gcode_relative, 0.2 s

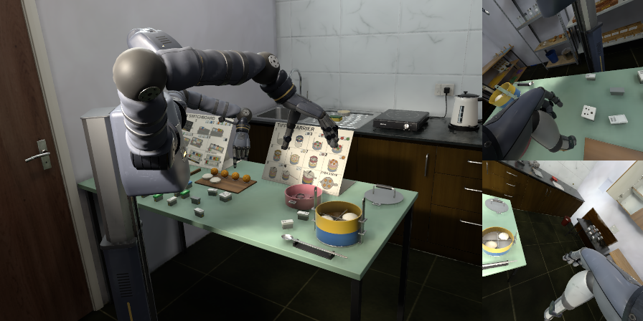R 463 -270 464, 0 0 -100, 100 0 0, 96, tips 15 -12 123, 21 106 124, 4 106 125, -13 107 122, -28 104 102. L 302 472 166, -17 1 -99, 11 99 -1, 43, tips 15 -7 124, 15 -87 125, 6 -43 74, -10 -40 66, -22 -39 59. Base. Camera 246 -1203 764, 5 94 -33, 100 -7 -7

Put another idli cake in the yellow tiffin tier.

T2 G91 G1 X-23.0 Y36.0 Z-17.5 A0.2 B0.1 C-0.8 S43.5
